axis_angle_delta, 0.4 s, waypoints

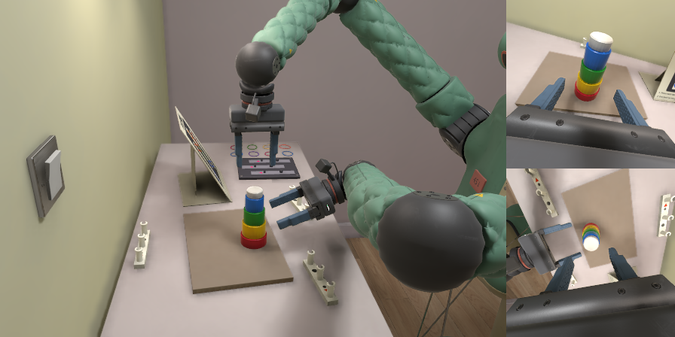R 720 1 226, 0 0 -100, 100 4 0, 62. L 663 -3 89, 93 5 -37, 5 -100 0, 87. Camera 814 861 597, -9 -91 -41, -100 9 2

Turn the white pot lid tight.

done
